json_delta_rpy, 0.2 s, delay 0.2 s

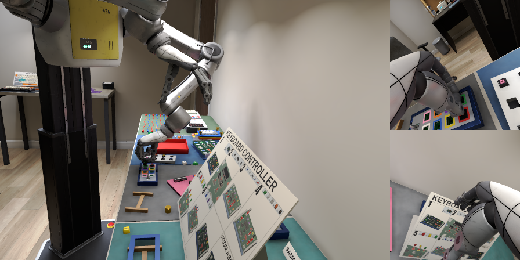R 622 -98 355, 5 3 -100, 91 41 6, 104, tips 9 -10 133, 25 112 135, 7 113 135, -11 113 131. L 333 50 36, -11 -9 -99, 67 73 -14, 0, tips 18 -43 122, 20 -57 123, 7 -48 69, -11 -46 61. Base. Camera 1036 -697 480, -51 81 -28, 84 54 6

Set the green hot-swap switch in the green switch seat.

{"left": {"position": {"x": 0.3, "y": 0.2, "z": -1.3}, "rotation": {"roll": 0.0, "pitch": 0.2, "yaw": 0.0}}}
